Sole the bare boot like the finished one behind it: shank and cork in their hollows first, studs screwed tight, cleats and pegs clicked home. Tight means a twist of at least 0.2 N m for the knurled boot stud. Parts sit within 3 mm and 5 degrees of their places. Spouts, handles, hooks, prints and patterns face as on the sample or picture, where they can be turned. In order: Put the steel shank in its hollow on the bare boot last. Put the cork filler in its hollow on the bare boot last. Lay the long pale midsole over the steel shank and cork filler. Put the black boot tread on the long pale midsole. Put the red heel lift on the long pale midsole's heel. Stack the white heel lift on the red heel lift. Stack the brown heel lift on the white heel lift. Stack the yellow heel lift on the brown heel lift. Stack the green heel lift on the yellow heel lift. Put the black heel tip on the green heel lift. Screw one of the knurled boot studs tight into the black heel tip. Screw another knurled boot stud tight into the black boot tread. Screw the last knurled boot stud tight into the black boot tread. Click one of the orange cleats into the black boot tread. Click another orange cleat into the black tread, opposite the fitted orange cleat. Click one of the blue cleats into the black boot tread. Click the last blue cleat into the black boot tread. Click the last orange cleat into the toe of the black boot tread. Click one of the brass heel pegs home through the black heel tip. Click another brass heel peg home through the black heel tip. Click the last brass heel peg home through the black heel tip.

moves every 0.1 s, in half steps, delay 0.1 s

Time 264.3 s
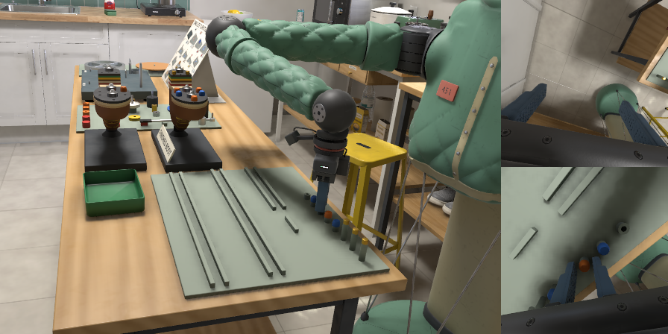C522 R545617488500600500527500596025e487544599 L601537366500600500456500590110e726495377

R500498503
hold
hold
R500486503
R497470503
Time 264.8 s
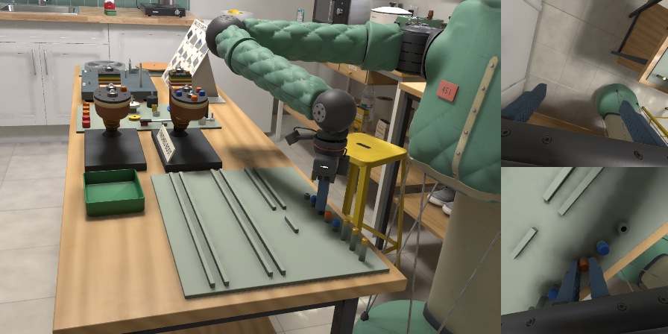C522 R545617488500600500527500596014e487544599 L601537366500600500456500590110e726495377

R483452509500498500500
R465440520500494500500e501466531
R436436533500490500500
R411440545500488500500
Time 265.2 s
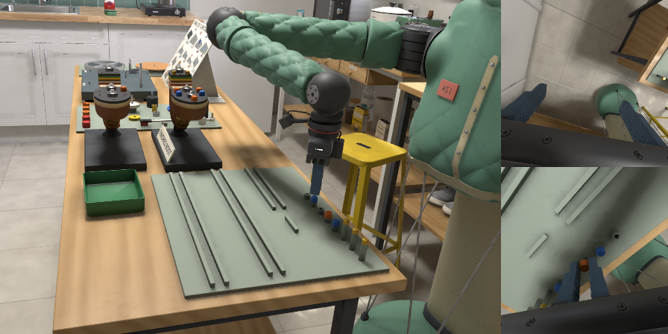C522 R537605492500600500523500597014e487537607 L601537365500600500456500590110e726494376

R396450553500488500500
R393452553500488500500
R394454552500488500500
R394452552501490501500e514484567
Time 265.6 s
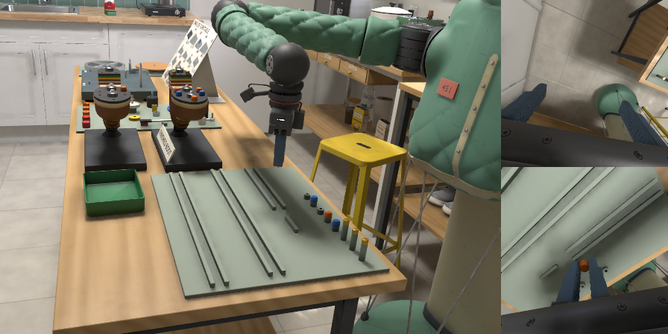C522 R518597501500600500515500599014e489534622 L601537366500600500456500590110e726494376

R391452552501490501500e515482560
R394452552500488500500e515488555
R390452553500488500500e514490549
R391454555499488501500
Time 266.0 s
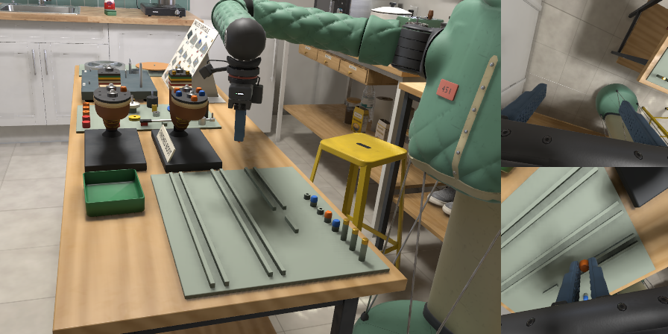C522 R495587512501600500507500600014e493531637 L601537365500600500456500590110e727495376

R393454553500488503500
R394454552501488501500
R396454550501488501500
R394454552499490501500e506490514
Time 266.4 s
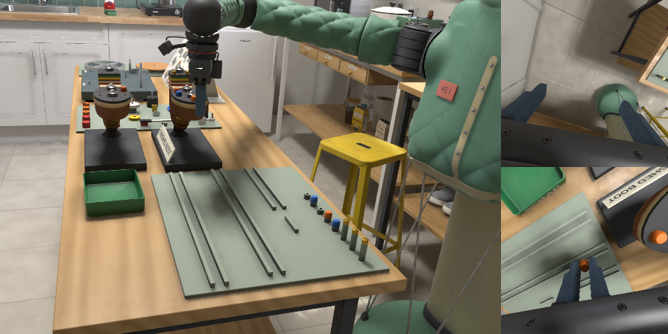C522 R470577524500600500497500600014e496529647 L601537366500600500456500590110e726495376

R391452555499490501500e505488510
R391454555500488500500e501490501
R393460553501488501500e498494493
R387466556500488503500e495498487
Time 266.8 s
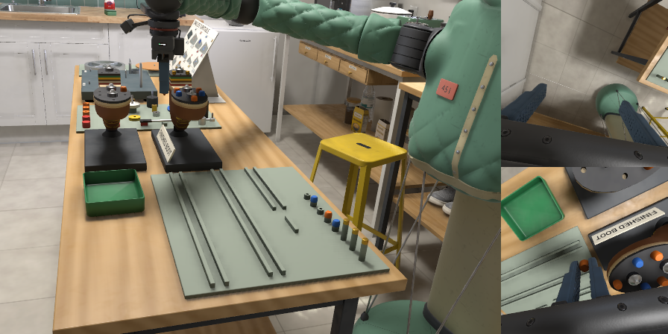C522 R447568535501600500489500599014e498526650 L601537366500600500456500590110e727495376

R386476555500488503500e494500483
R386488555500488500500e491502475
R393504553501488501500e488506469
R404520547500490503500e489512473
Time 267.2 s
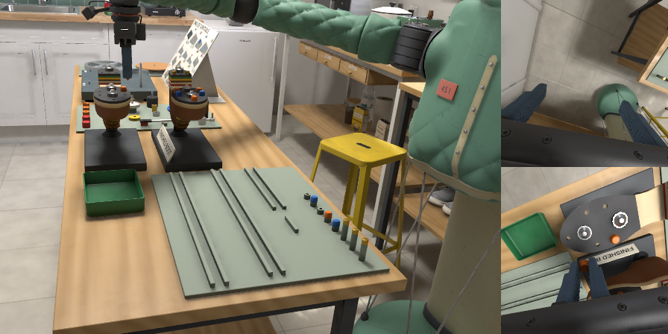C522 R423565546501600500480500598014e497526648 L601537366500600500456500590110e727496376

R423528538500492503500
R442530530
R465524520
R481516512
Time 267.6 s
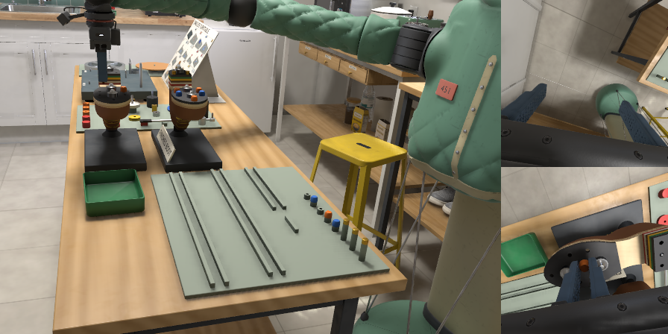C522 R411571552500600500477500597014e496528646 L600537366500600500456500590110e727496376

R492504506
hold
R501498501
hold
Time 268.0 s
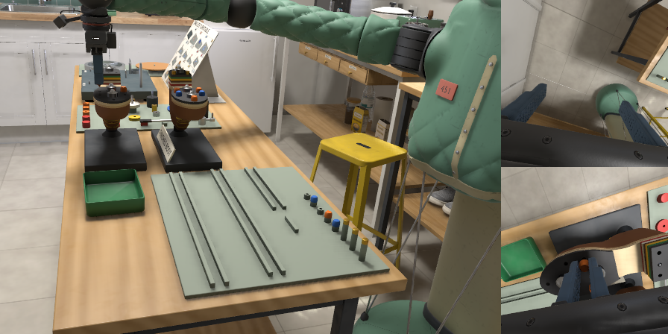C522 R409572553500600500477500597014e496529645 L601537366500600500456500590110e727496376

R501500501
R501506501
R503512503
R503516503
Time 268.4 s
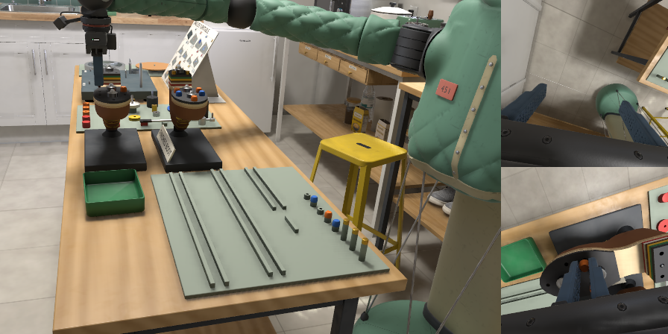C522 R409574552500600500477500597014e495529645 L601537366500600500456500590110e727496376

R502514504
R500514503
R500512503
hold
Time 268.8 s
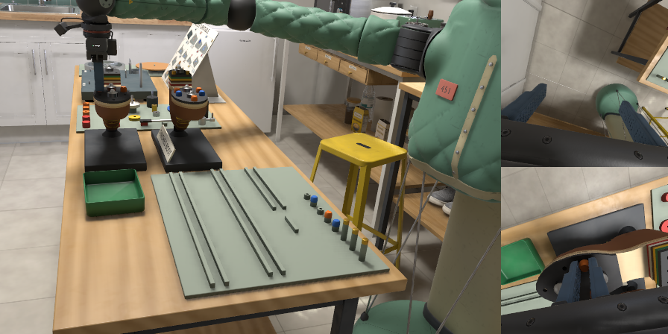C522 R409577553500600500477500597014e495530646 L601537366500600500456500590110e727496376

hold
hold
hold
R501506501499498499510
R501506501500498500508
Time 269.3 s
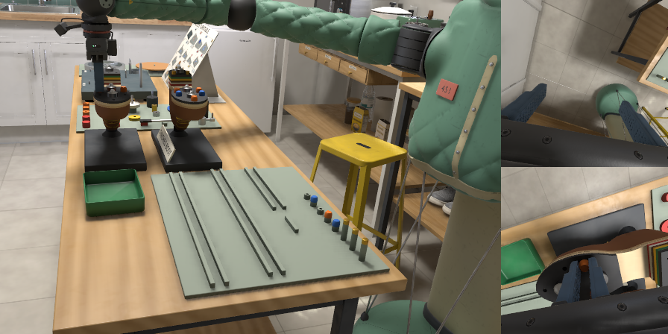C522 R409577552500600500476500597017e495531645 L601537366500600500456500590110e726495376

R502504504500500500500
R502498504
R502494504
R501484501
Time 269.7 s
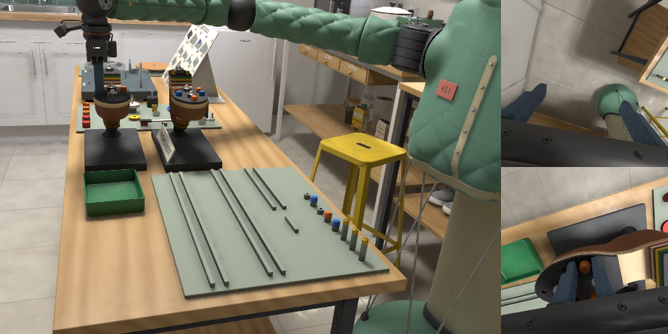C522 R409577553500600500476500597022e495531646 L601537366500600500456500590110e727495376

R501476501
R501476501
R502484504
hold
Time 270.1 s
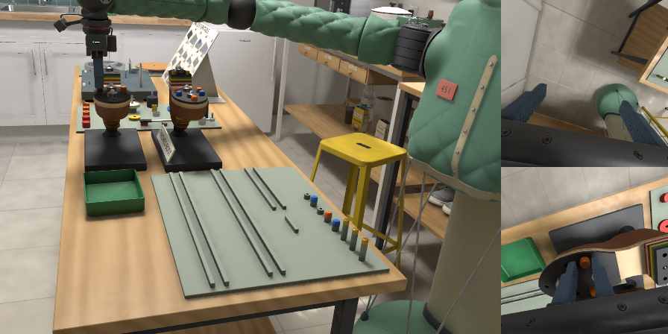C522 R409574552500600500476500597022e495530645 L601537366500600500456500590110e727496376

hold
R501498501500500500478
hold
hold
hold
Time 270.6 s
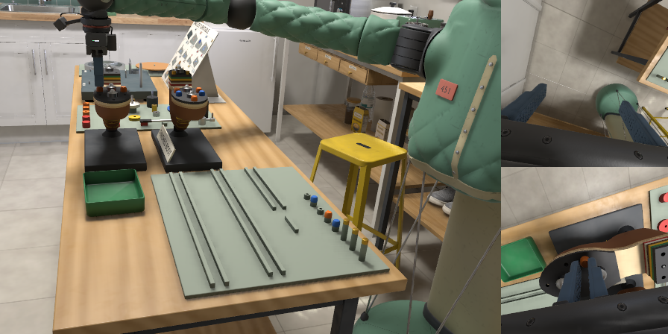C522 R409573552500600500477500597000e495530645 L601537366500600500456500590110e727496376

hold
R502504504
R502510504
R500516503
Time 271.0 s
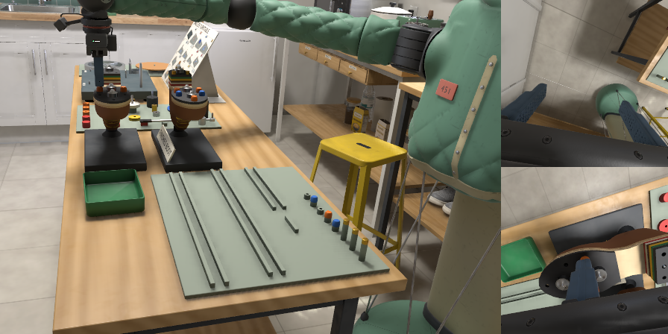C522 R409574553500600500476500597000e495530646 L601537366500600500456500590110e727496376

R500522503
R500528503
R500530503
hold
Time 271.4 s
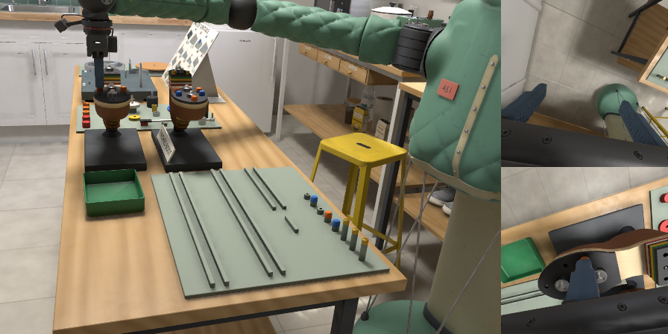C522 R409575553499600500477500597000e495530645 L601537366500600500456500590110e726495376

hold
hold
hold
R500518503
R501504501500500500525
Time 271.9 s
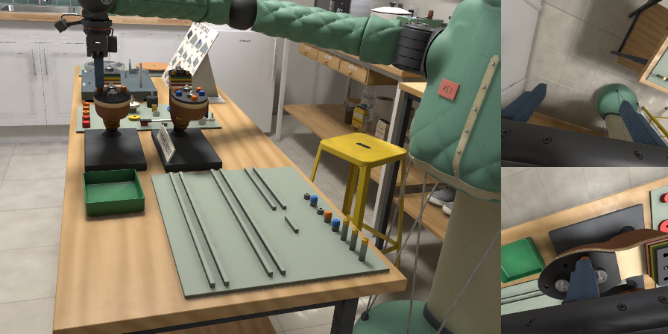C522 R409575553500600500476500597000e495531645 L601537366500600500456500590110e726495376

R508476500500498500500
R522448494500496500500
R560442480499492501500e503474503
R598458466499490501500
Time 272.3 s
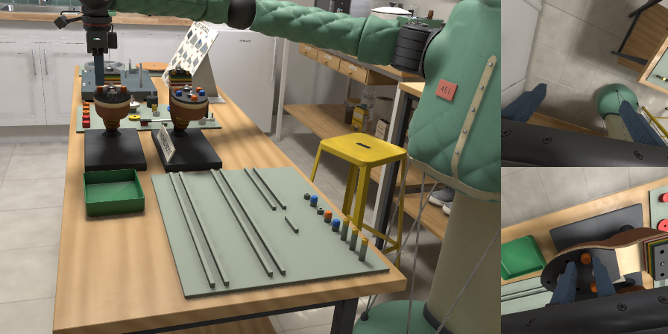C522 R412569551500600500475500597025e496527647 L600537365500600500456500590110e727496376

R619478458500490500500
R620492454499490499500
R617500454499490499500
R617502454500488497500
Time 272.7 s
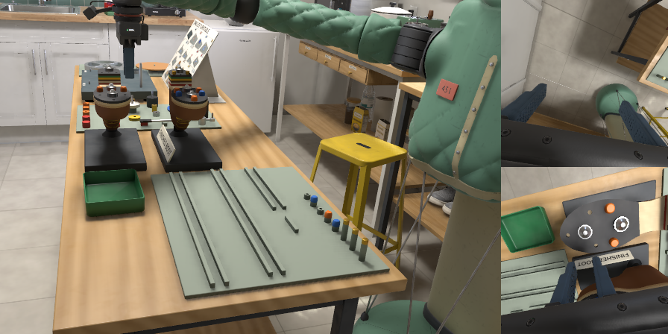C522 R433565543499600500468500595025e498526651 L601537366500600500456500590110e727496376

R619502452500488497500e497498492
R623504451499490499500e495498487
R620514454500490500500e492502482
R616526455500488500500e489508476
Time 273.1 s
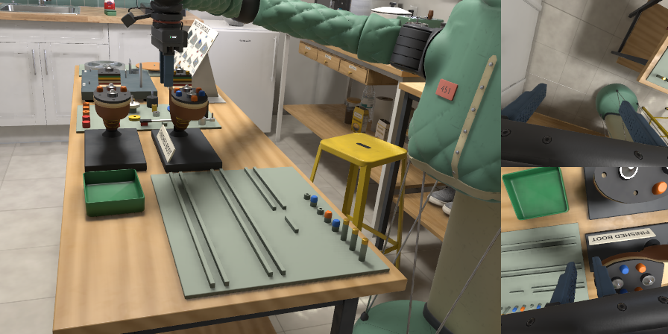C522 R460566531499600500460500592025e498526651 L601537365500600500456500590110e727495376

R613542455500488497500e488510472
R610552458500490497500
R605556458499490499500
R603558460499490499500
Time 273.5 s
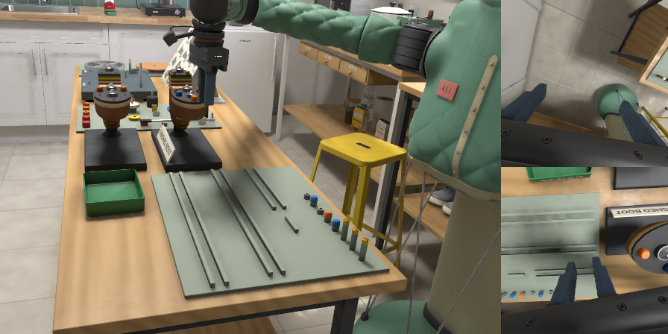C522 R481574523499600500454500589025e497527648 L601537366500600500456500590110e726495376

R605562461499490499500
R606562460500488500500
R603560460500488500500e480524440
R605562461499490499500e482520431
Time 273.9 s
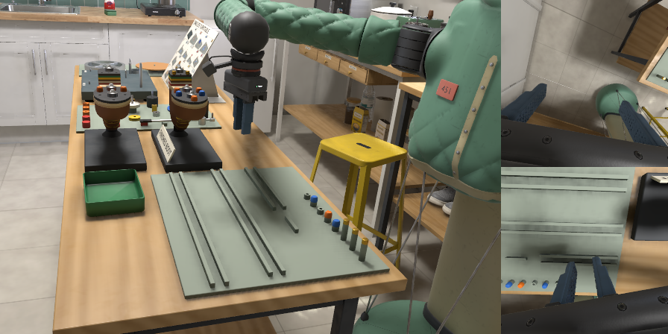C522 R505589513499600500446499584025e492533637 L601537366500600500456500590110e726495376

R605562461499490499500e482526426
R602560461500490500500
R595554463500490500500
R591552467499492499500
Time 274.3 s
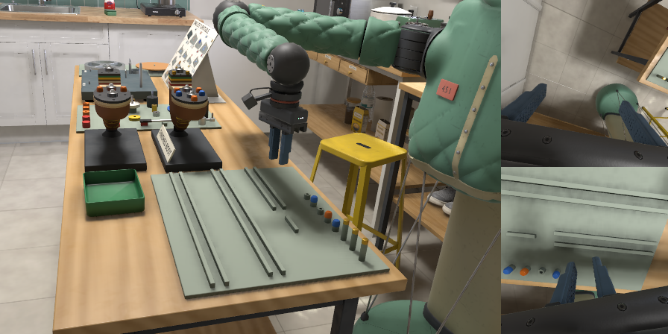C522 R523600505499600500441499581025e490536626 L601537365500600500456500590110e726495376

R574542474499494499500
R559534478
R539522487
R525512494
